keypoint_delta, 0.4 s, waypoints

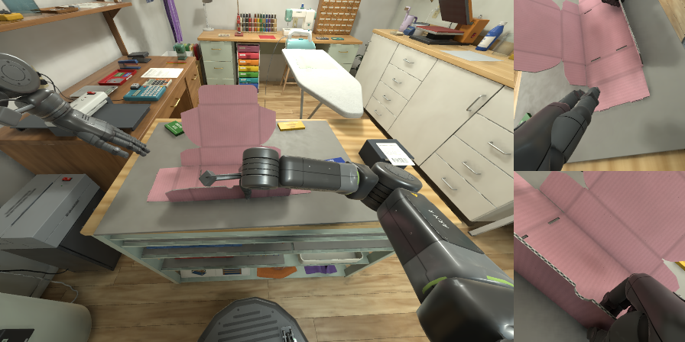R -17 438 301, 1 100 -8, -17 8 98, 0, tips 16 40 123, 21 52 125, 5 52 124, -12 50 122, -28 51 109. L -424 347 350, -27 95 -13, -86 -30 -41, 29, tips 55 -104 74, 27 -143 97, 4 -153 102, -18 -145 98, -39 -121 88. Base. Head -9 39. Camera 467, 2 74 67, 100 -3 0

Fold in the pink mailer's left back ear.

R500508501501500497501500497t504535480i498479489m499492496r500495498l500501500 L550520570504501502496499498t500500500i500500500m500500500r500500500l499498497 B500500501
